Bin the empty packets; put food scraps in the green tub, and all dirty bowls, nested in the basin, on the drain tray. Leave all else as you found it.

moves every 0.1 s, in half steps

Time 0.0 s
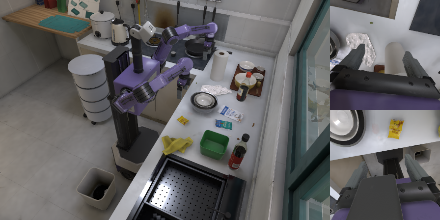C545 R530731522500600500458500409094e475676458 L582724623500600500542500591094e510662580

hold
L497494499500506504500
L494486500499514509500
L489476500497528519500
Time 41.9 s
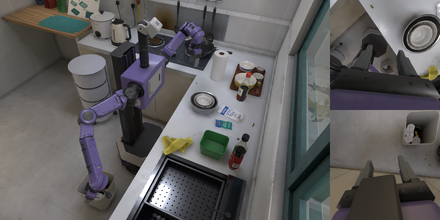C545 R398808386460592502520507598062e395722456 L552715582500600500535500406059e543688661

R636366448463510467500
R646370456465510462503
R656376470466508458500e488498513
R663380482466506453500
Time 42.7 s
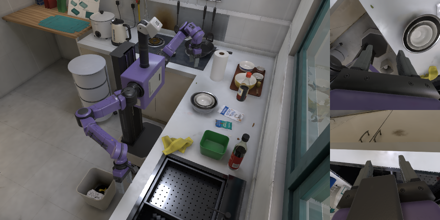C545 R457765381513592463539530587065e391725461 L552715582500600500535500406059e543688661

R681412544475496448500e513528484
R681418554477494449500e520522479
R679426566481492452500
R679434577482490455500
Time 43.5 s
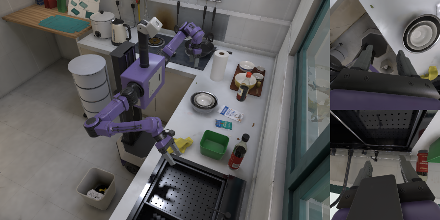C545 R521743408558564450545525585068e406729447 L552715582500600500535500406059e543688661

R661478617497486482500
R657486622501486487500
R653496628504488494500e647472454
R647504631509488501500e662476468
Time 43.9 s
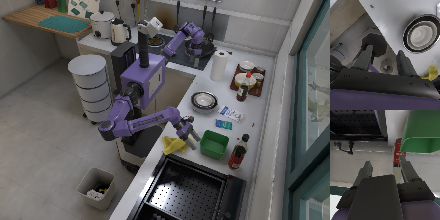C545 R549740430566561455540522589068e429724437 L552715582500600500535500406059e543688661

R641514637512488508500
R635522642514488514500
R628532647517490521500
R622540649521490526500
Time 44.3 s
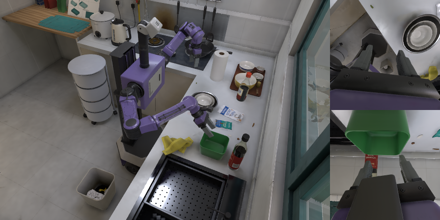C545 R571744452563569465533517593068e461719437 L552715582500600500535500406059e543688661

R614550650526492533500e673486566
R606560651528494538500e666498586
R594568648530494544500
R580572640529496546500
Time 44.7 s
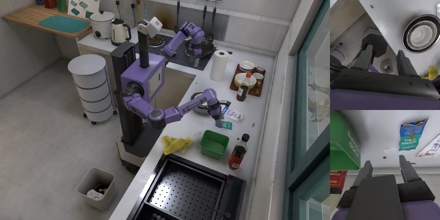C545 R592756483542589482526507596068e492717452 L552715582500600500535500406059e543688661

R559562614526498539500
R541548585521498530500
R521528548514500518500
hold
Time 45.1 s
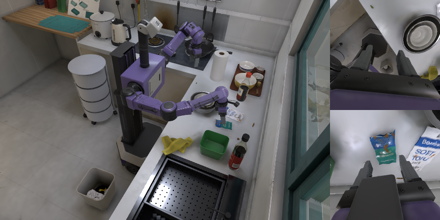C545 R600764497525597494525500597068e508719469 L552715582500600500535500406059e543688661

R501502504
hold
hold
R506520500
R512540497
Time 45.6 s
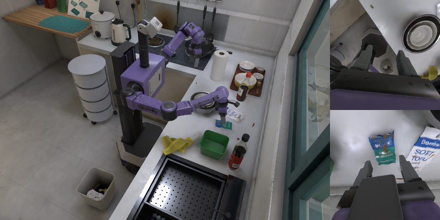C545 R600765497525597494525500597068e508720470 L552715582500600500535500406059e543688661

R514554497
R516552496
R512544497
R510536498
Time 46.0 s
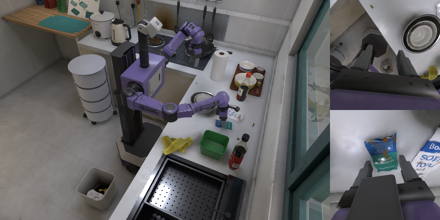C545 R603775496525597494525500597068e510725472 L552715582500600500535500406059e543688661

R506522500
R504510499500500500460
R504506499500500500460
R504506500500498500460
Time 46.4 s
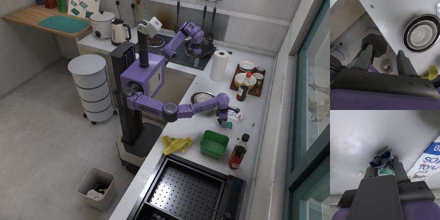C545 R603777496525597493525500597040e510726473 L552715582500600500535500406059e543688661

R505506502500498500490
R504506500500500500490
R504506500500500500490
R504506500499500498490
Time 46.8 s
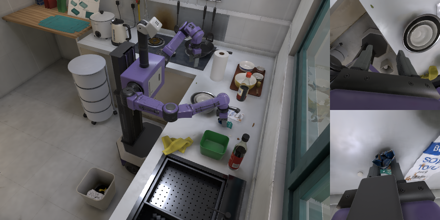C545 R603777496524597494524500597028e510726473 L552715582500600500535500406059e543688661

hold
R503506501499500498490
hold
R503506497
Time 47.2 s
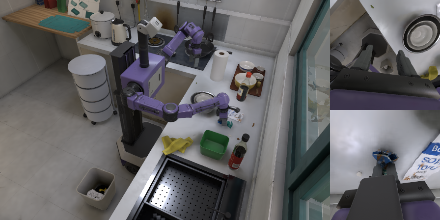C545 R604777497525597494524500597012e510726473 L552715582500600500535500406059e543688661

hold
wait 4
R501494497
R497474497
R491446499
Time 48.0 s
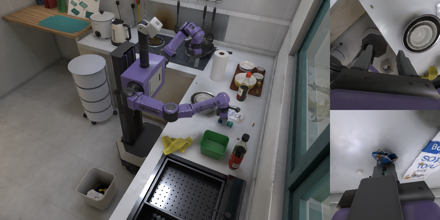C545 R603774496525597493524500597011e510725473 L552715582500600500535500406059e543688661

R486422503
R484416504
R489426504
R492450501
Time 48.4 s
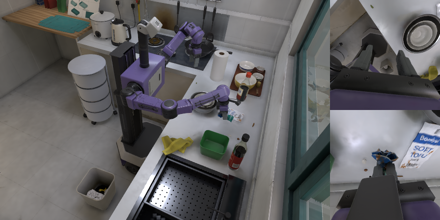C545 R601760497526596493524500597011e509717472 L552715582500600500535500406059e543688661

R496474501
hold
hold
hold
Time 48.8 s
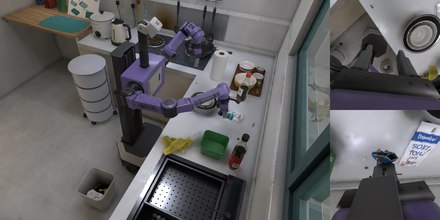C545 R601758497525597493524500597011e509716472 L552715582500600500535500406059e543688661

R477494501509494501500
R447484502517486500500
R409472500528476500500e429522403
R382466500536468498500
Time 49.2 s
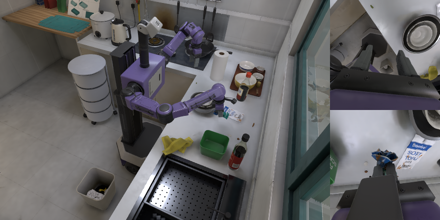C545 R590755498526596507514489598011e502717462 L552715582500600500535500406059e543688661

R361466497540462497500
R354470496542460496500
R350476491541462494497
R350482487541464494500
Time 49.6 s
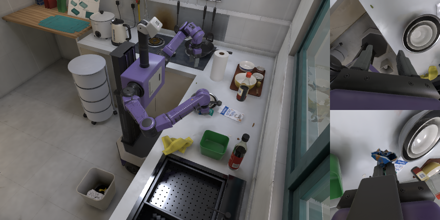C545 R564750497524590537490464593009e481724444 L552715582500600500535500406059e543688661

R349490483539464495500
R350496480535464497500
R349504479531466496500
R350510476529468497496
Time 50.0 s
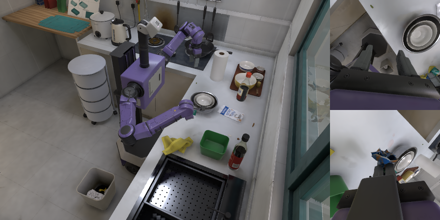C545 R536750493517579559470447579007e454730436 L552715582500600500535500406059e543688661

R351518473525468497500
R353522471521470498500
R353530471517470500500
R354536470515470500500
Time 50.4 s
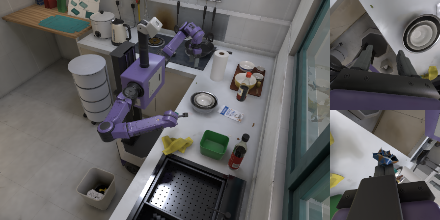C545 R513753488508571570457439567006e426727438 L552715582500600500535500406059e543688661

R354544470512470502500
R356550469508470503500
R358556469507468506500e414456554
R361562470505468507500e433452553
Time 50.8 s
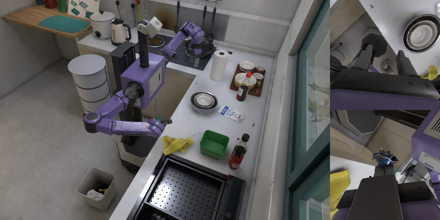C545 R483763482492566575445435552006e406720448 L552715582500600500535500406059e543688661

R363568469503466507500e450448548
R363572471500466506500
R366576472500464506500
R369580473500462506500
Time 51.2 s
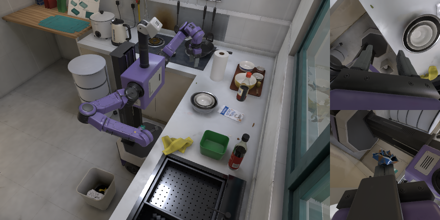C545 R459777476475565572438432539006e398711456 L552715582500600500535500406059e543688661

R371584474503460507500
R374588475503458507500e513470499
R374592477502458506500e522478491
R377596478502456506500
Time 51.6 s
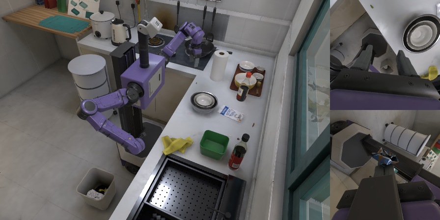C545 R436793472456562565433429522006e399706457 L552715582500600500535500406059e543688661

R380600481503454503500
R385602481505450502500
R389606480507448501500
R391608481507446501500
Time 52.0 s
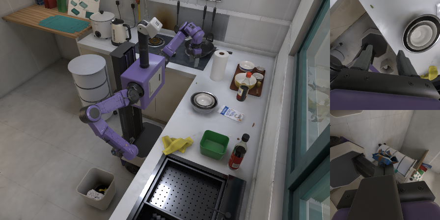C545 R415812469437558551431428498006e404709452 L552715582500600500535500406059e543688661

R396612481506444500500
R398614483507442497500
R403618483507442497500
R408622485509440494500
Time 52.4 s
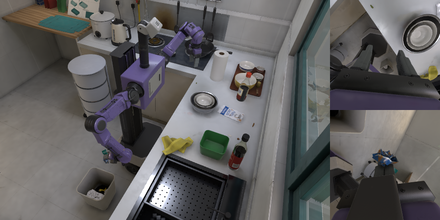C545 R397833466423557529436429470006e410721445 L552715582500600500535500406059e543688661

R414624485509438494500
R419626485508436493500
R423628486507436491500
R428630488507436491500e539624512
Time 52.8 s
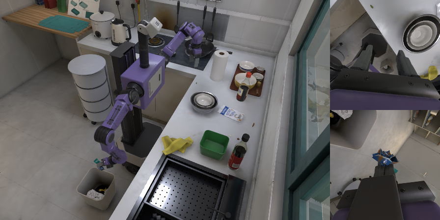C545 R383853463419558504449433447006e419740442 L552715582500600500535500406059e543688661

R435632487506436489500
R438634490504436490500
R446636489504436488500
R455634490504440488500e514630583
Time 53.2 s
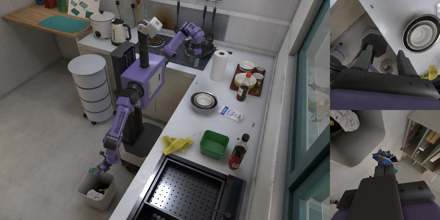C545 R371881460428564472474437427006e425764449 L552715582500600500535500406059e543688661

R469624493503454490500e504614591
R482610499501470493500e499596595
R494592500
R498572501501494497500
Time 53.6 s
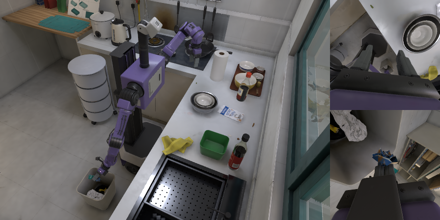C545 R367900459436566460485439422006e426783466 L552715582500600500535500406059e543688661

R501546502
hold
hold
hold
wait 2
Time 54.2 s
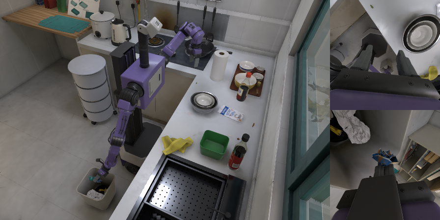C545 R367904460437567460485439422006e426788473 L552715582500600500535500406059e543688661

R500500500499498498540
R500500500500498500540
R500500500500500500540
R500500500500500500514
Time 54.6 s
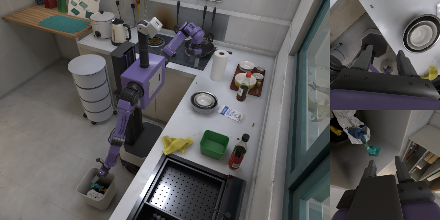C545 R367904460437567460485439422057e426788473 L552715582500600500535500406059e543688661

hold
R500500500500500500500
hold
hold
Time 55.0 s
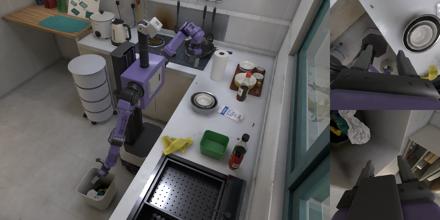C545 R367904460437567460485439422059e426788473 L552715582500600500535500406059e543688661

hold
hold
R500472500
R503442501500502500500
R511406500501510504500
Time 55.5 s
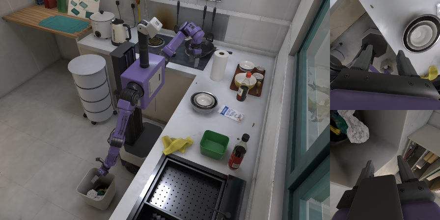C545 R367900460437567460485439422059e426784467 L552715582500600500535500406059e543688661

R525386503502520506500e496400394
R544366508504536509500e491376396
R560356515503548512500e483362410
R574354518503556514500e478356429
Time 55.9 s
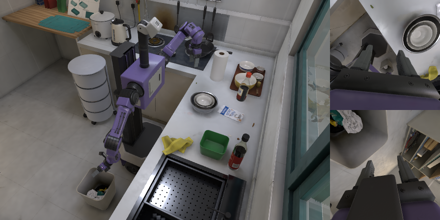C545 R373880461430565471475440424059e425763448 L552715582500600500535500406059e543688661

R580354522503558514500
R584356522503558512500
R587358523502558510500
R591360522499556509500
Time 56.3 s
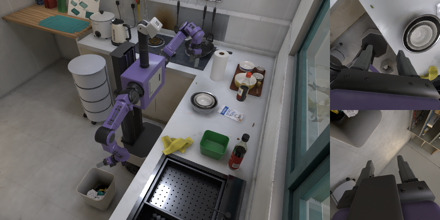C545 R390850465420560503452438438059e418738442 L552715582500600500535500406059e543688661

R595360522499554509500
R598364523499552507500e458414523
R602366524498552505500e461422526
R607368524496550501500
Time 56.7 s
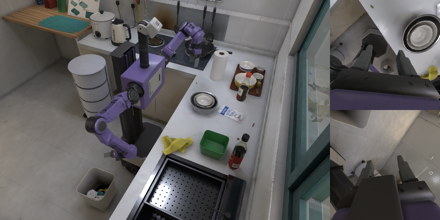C545 R405828469422557526438436455059e410721445 L552715582500600500535500406059e543688661

R613372524496548500503
R613376524495546498500
R617380524494544496500
R622382524495544493500
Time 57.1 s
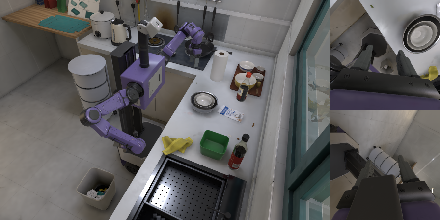C545 R429802473435560547426436481062e403712452 L552715582500600500535500406059e543688661

R626386525494542490500e479498517
R628390524495540487500e490512506
R633394524494538485500e498526494
R638398527495538483503e514540481
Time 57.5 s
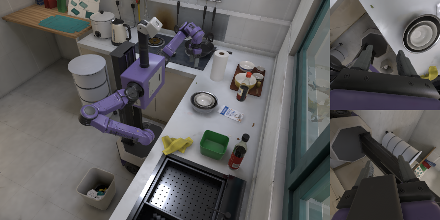C545 R449785477451566557420440501062e400714454 L552715582500600500535500406059e543688661

R642400527494536481500e529544469
R645406528494536479500
R649410529496536478500
R652416530497536475500
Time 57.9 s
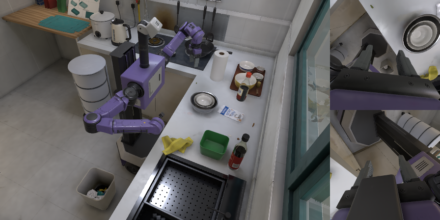C545 R478765483476575562415453524065e407722447 L552715582500600500535500406059e543688661

R656420530497534475500
R660426533497536475503
R662432534497536475500
R666440537497538475500
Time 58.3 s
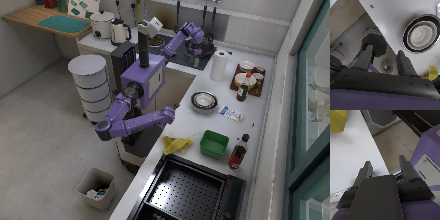C545 R507751488500578562417466544068e426726438 L552715582500600500535500406059e543688661

R668448538497540475500e622510477
R671458539496542478500e626508486
R672466541496544480500e628506496
R670476544495546483500e630502508
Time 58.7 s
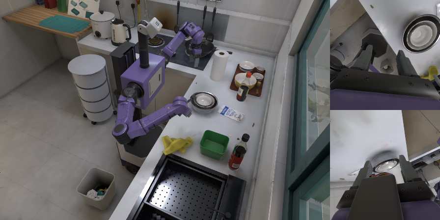C545 R533744494522579557425476562068e450727435 L552715582500600500535500406059e543688661

R669486546494550485500e633500520
R668500549494552490500
R666510550493556494500
R663526551491558499500
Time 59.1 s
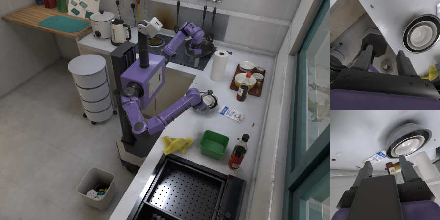C545 R567743503544580541449484585068e474726441 L552715582500600500535500406059e543688661

R657536553488560503500
R650550558487562505500
R640560560486562508500
R630570562485562510500
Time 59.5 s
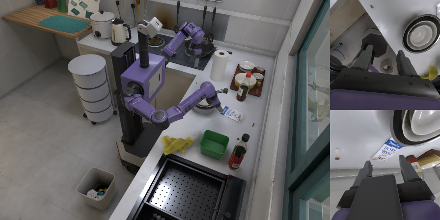C545 R595752513551584516485490598068e499722458 L552715582500600500535500406059e543688661

R616572559484558513500
R591564550487548510500
R562548537490536506500
R534526521494520502500
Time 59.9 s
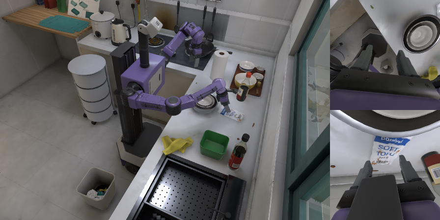C545 R613763523546588494516499599068e515721484 L552715582500600500535500406059e543688661

hold
R503502501499502498500
hold
hold
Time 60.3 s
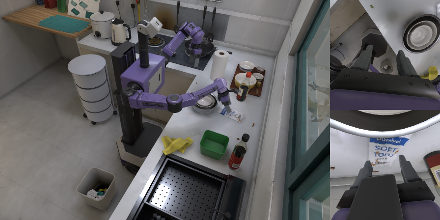C545 R614765524546588491520500598068e516721488 L552715582500600500535500406059e543688661

R512518497
R522536496
R528548495
R526548496
